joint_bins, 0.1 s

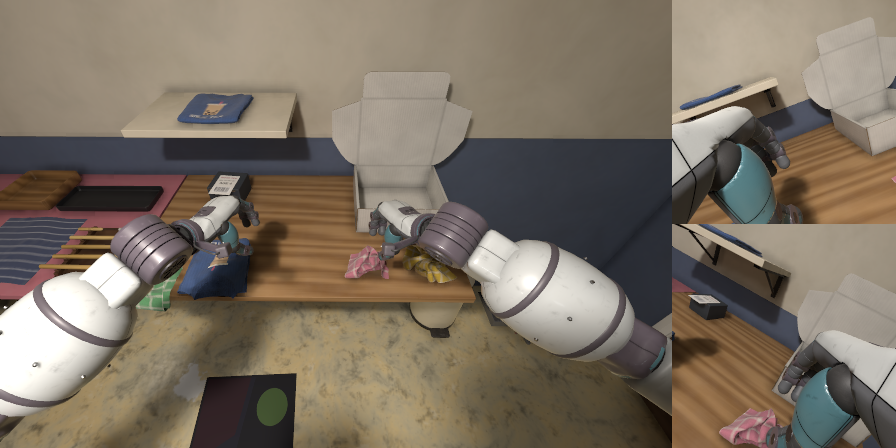R joints 49 45 -46 123 24 -66 52, 664 -107 978, 22 18 -96, 95 17 25, 45, tips 21 26 153, 29 92 155, 6 92 155. L joints 31 46 -22 127 23 -60 50, 661 202 1006, 35 -26 -90, -93 -1 -36, 50, tips 21 -23 153, 30 -93 155, 6 -93 155. Torso joints 524. Base. Head 0 43. Camera 165 0 1504, 73 0 -68, 0 -100 0

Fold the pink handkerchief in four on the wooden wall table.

132 131 124 123 140 138 112 91 128 130 128 128 127 128 128 128 128 128 128 128 128 128 128 128 107 128 128 128 128 128 128 128 128 128 128 128 128 128 128 128
